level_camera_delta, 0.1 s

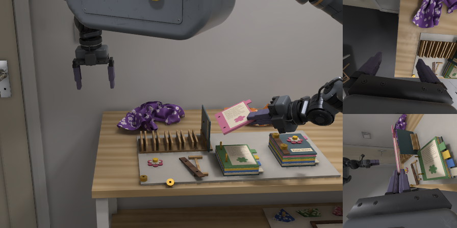R 242 548 1325, -77 35 54, 44 90 4, 6. L -235 505 1491, 5 100 5, 100 -5 -1, 94. Base. Camera 731, 0 38 93, 100 -1 0

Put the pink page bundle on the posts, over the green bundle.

R513548493497500526494 L499500501500500500500 B500500500
